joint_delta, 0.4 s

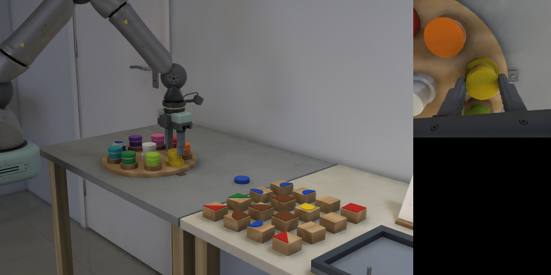R joints 27 36 -7 105 7 39 -38, 470 -276 62, 0 0 -100, 0 -100 0, 43. Torso joints 526. Camera -478 -1511 522, 63 73 -26, 75 -66 0

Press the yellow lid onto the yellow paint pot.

R500498500501499501501518
